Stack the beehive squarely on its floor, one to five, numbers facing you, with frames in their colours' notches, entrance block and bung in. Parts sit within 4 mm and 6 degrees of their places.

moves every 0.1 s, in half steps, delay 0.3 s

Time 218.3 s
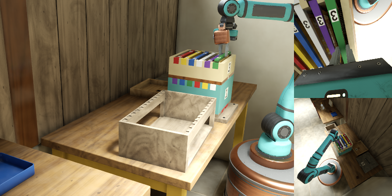C518 R598570653500600500589500455019

hold
hold
hold
R504498500500498500510
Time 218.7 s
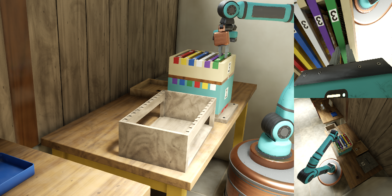C518 R598572653500600500589500455019

R504498500500498500508
hold
R502498499
hold
hold
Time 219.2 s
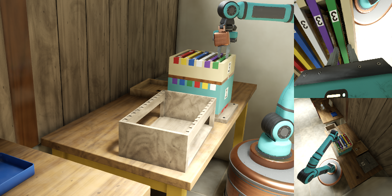C518 R598573653500600500590500456027

hold
R503480501500502500509
R501460504
R493434516500506500500
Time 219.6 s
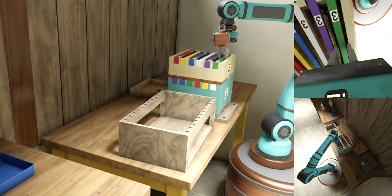C518 R598573653500600500590500456027

R484424530500512500500
R469434557500524500500
R457456582500534500500
R445482601500540500500
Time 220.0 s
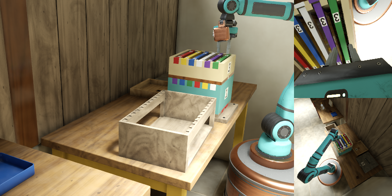C518 R597564656500600500588500453036

R441500612500544500500
R438510615500546500500
R437514617502548499500
R437514617503546501500
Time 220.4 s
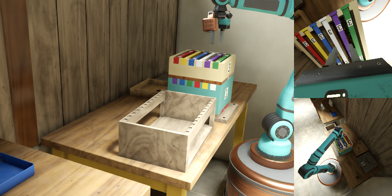C518 R589558668500600499578500438036

R437516617503546501500
R439514617503546501500
R437516617502548499500
R437520617502546499500
